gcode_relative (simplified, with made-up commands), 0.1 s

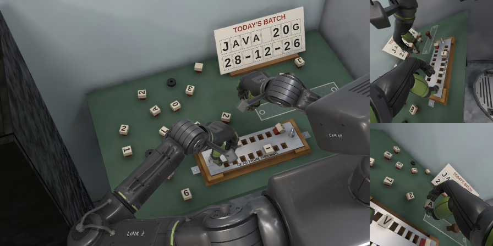R 506 -23 104, 14 0 -99, 98 11 14, 20, tips 15 28 124, 24 64 125, 6 63 125, -10 42 56, -22 42 51. L 372 100 91, -7 -7 -99, -59 81 -1, 33, tips 15 -23 124, 24 -71 125, 7 -71 125, -10 -41 66, -21 -39 59. Base. Camera -216 355 1130, 57 -15 -81, -32 -95 -5

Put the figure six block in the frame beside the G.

T1 G91 G1 X-19.6 Y9.9 Z-0.9 A0.1 B-0.2 C-1.8 S6.0
T2 G91 G1 X-7.4 Y21.8 Z-0.1 A0.7 B-1.0 C-6.1 S32.7
